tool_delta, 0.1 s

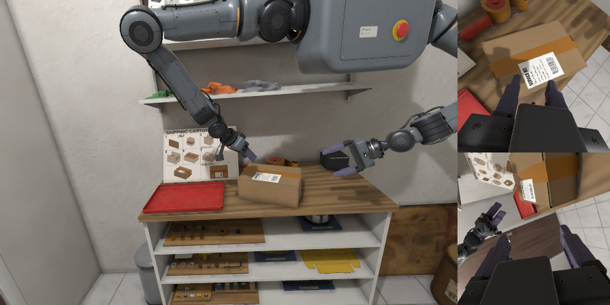R 351 328 728, -81 46 36, 42 89 -19, 83. L 62 325 848, 56 73 38, 56 0 -83, 42. Base. Camera 545, -2 34 94, 100 7 0

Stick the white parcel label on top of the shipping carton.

R499501500501500500511 L493483463500508500533 B500500500
